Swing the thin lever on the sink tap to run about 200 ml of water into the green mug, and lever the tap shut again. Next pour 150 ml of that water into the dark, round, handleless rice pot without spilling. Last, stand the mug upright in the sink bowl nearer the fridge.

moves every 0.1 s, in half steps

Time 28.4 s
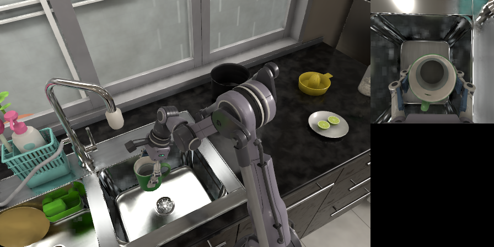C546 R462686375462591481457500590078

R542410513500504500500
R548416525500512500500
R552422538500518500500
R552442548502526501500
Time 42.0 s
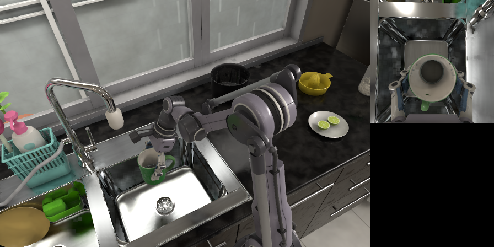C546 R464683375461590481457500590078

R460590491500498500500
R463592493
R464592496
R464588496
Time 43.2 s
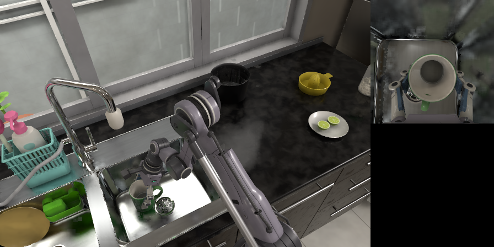C546 R450720373461590481457500590078

R500498500
hold
hold
hold
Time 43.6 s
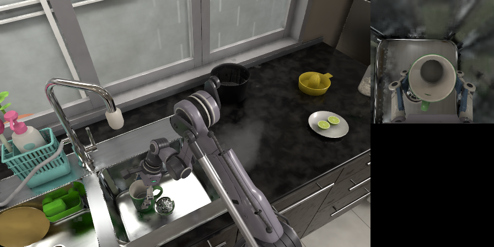C546 R450720373461590481457500590078

hold
R500500500500500500518
hold
hold
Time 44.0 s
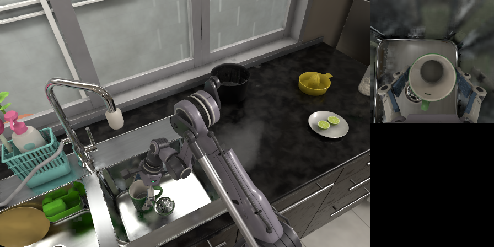C546 R450720373461590481457500590096

hold
R502496501
R503488502
R506474502
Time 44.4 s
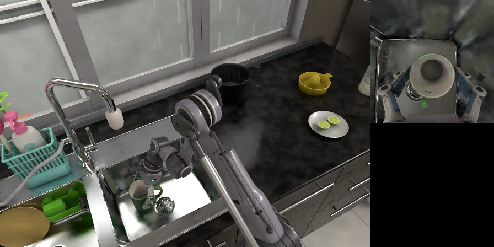C546 R451719373461590481457500590096

R511452505
R517434507500500500503
R524420508500500500503
R531414505500500500504
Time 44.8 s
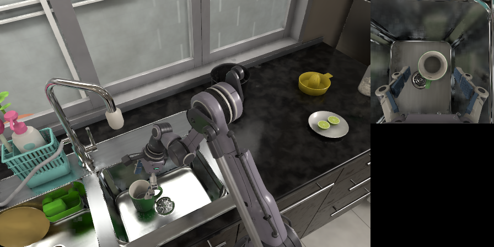C546 R455702374462590481457500590099

R534414505
R536412504502500501503
R539412504
R539416504
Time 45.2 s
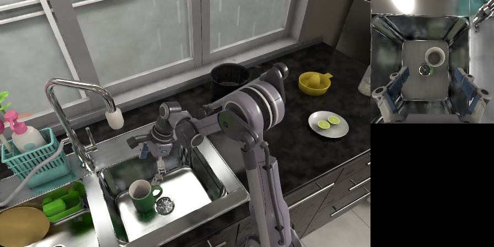C546 R463683375462590482457500590103

R534424505
R529436504499500502503
R520456502
R512476501
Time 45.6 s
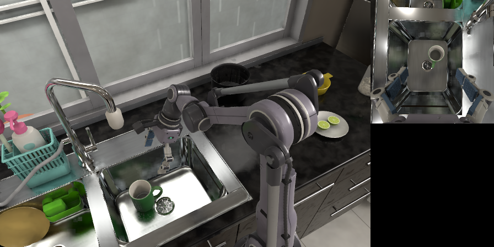C546 R469671376461590481457500590106

R504490501
hold
hold
hold
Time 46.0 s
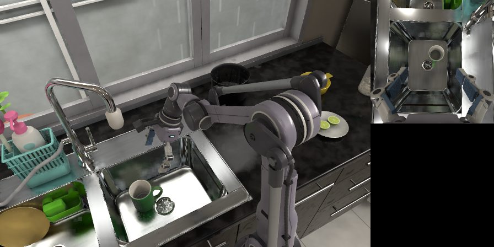C546 R469670376461590481457500590106

hold
hold
hold
hold
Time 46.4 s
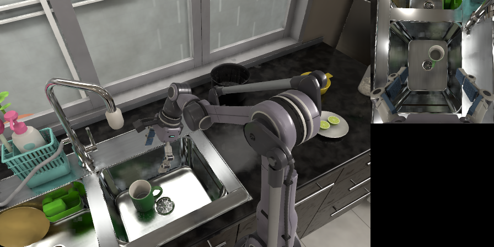C546 R469670376461590481457500590106

hold
hold
hold
hold
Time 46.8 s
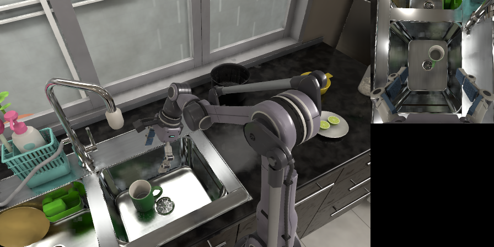C546 R469670376461590481457500590106

hold
hold
hold
hold
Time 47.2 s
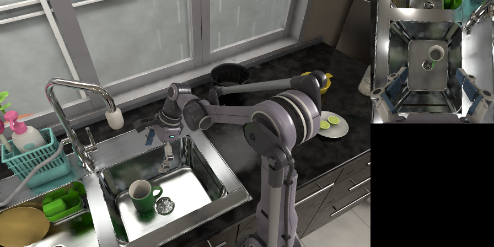C546 R469670376461590481457500590106

hold
hold
hold
hold
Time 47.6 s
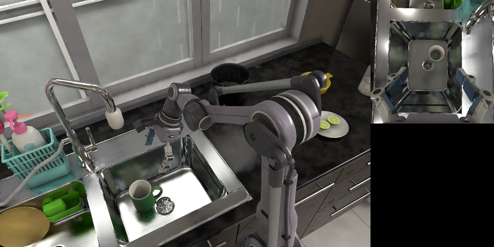C546 R469670376461590481457500590106

hold
hold
hold
hold
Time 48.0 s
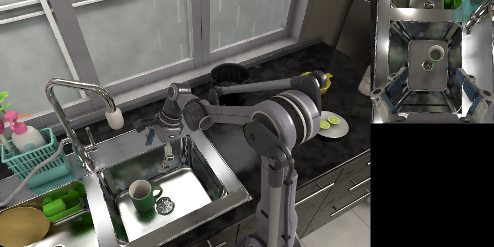C546 R469670376461590481457500590106

hold
hold
hold
hold
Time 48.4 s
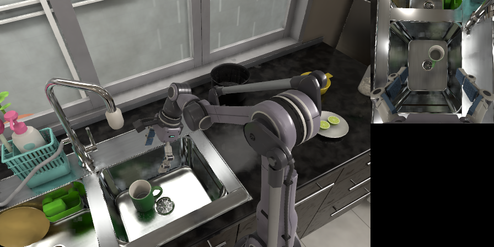C546 R469670376461590481457500590106

hold
hold
hold
hold
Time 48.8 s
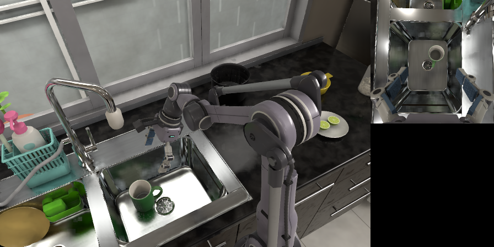C546 R469670376461590481457500590106

hold
hold
hold
hold
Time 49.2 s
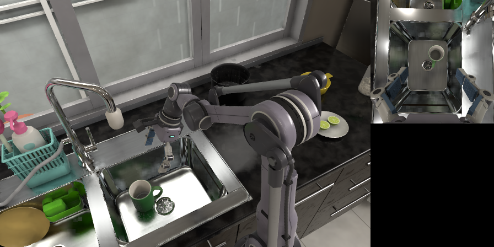C546 R469670376461590481457500590106

hold
hold
hold
hold
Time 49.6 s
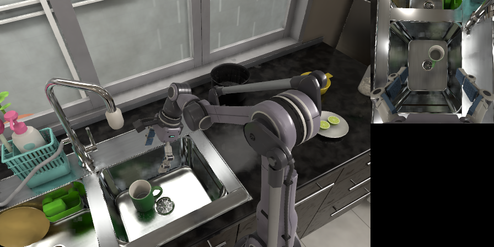C546 R469670376461590481457500590106

hold
hold
hold
hold
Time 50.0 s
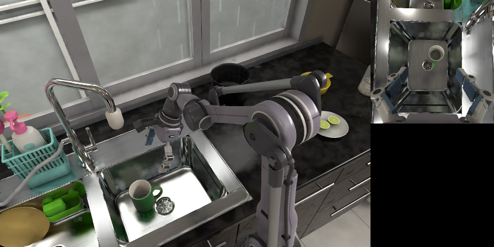C546 R469670376461590481457500590106

hold
hold
hold
hold
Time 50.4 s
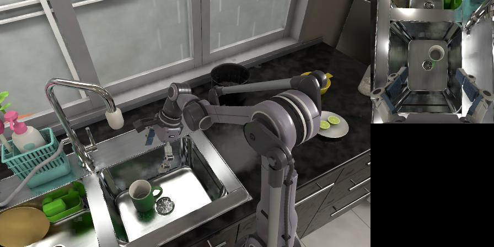C546 R469670376461590481457500590106

hold
hold
hold
hold
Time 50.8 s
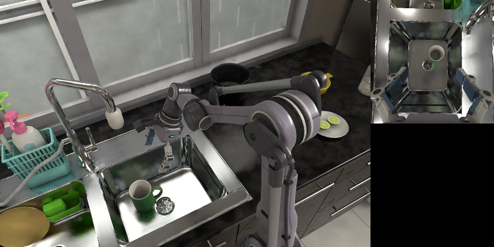C546 R469670376461590481457500590106

hold
hold
hold
hold
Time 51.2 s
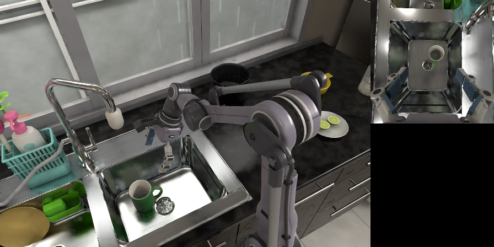C546 R469670376461590481457500590106

hold
hold
hold
hold
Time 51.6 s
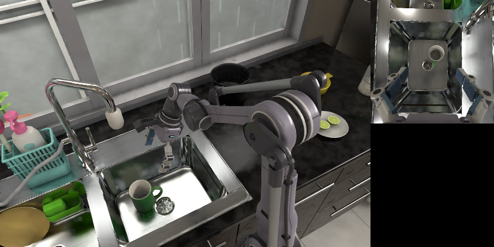C546 R469670376461590481457500590106

hold
hold
hold
hold
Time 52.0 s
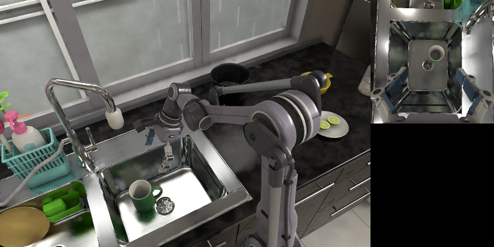C546 R469670376461590481457500590106

hold
hold
hold
hold
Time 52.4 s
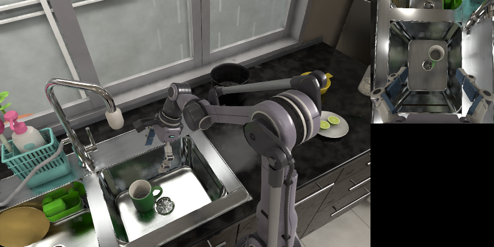C546 R469670376461590481457500590106

hold
hold
hold
hold
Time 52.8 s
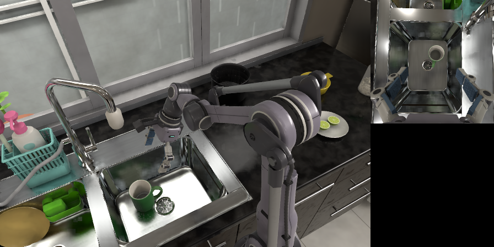C546 R469670376461590481457500590106

hold
hold
hold
hold
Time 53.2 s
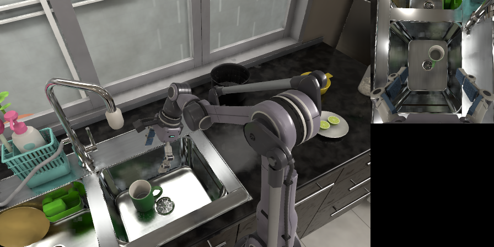C546 R469670376461590481457500590106

hold
hold
hold
hold
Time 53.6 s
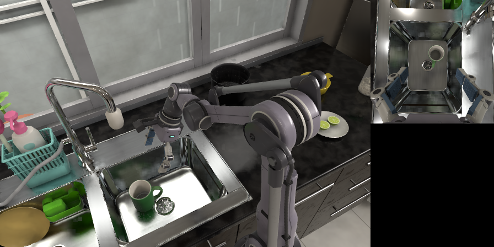C546 R469670376461590481457500590106

hold
hold
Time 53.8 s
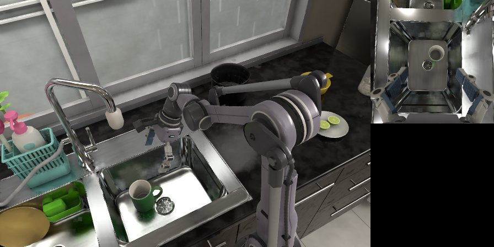C546 R469670376461590481457500590106

hold
hold
hold
hold
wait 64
done
